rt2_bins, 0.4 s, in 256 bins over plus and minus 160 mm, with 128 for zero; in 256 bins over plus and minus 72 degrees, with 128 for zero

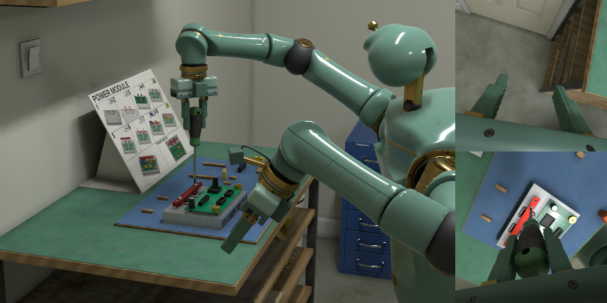R 632 -292 219, -1 2 -100, -87 -49 0, 33. L 516 348 182, 54 -11 -83, -21 -98 -1, 60. Camera 491 1568 702, 3 -96 -29, -100 -3 1

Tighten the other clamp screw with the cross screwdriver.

0 127 127 128 128 128 85 193 128 128 128 128 128 128 115
